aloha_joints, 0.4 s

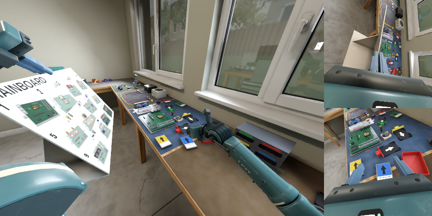R joints 59 3 -58 78 -143 50 17, 606 143 124, 60 62 -50, 72 -69 -1, 84. L joints 71 132 -27 110 -69 80 56, 245 545 437, 71 27 -65, 66 -56 50, 2. Torso joints 323. Base. Head 29 26. Camera 110 45 482, 79 44 -43, 49 -87 0
[1.243, 2.298, -0.469, 1.928, -1.209, 1.399, 0.976, 0.02, 1.030, 0.050, -1.011, 1.358, -2.504, 0.876, 0.289, 0.76, 0.323, 0.000, 0.000, 0.000, 0.508, 0.449]

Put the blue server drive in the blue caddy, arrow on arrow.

[1.246, 2.298, -0.470, 1.928, -1.207, 1.398, 0.978, 0.00, 0.952, 0.036, -1.042, 1.301, -2.594, 0.807, 0.320, 0.76, 0.323, 0.000, 0.000, 0.000, 0.508, 0.449]
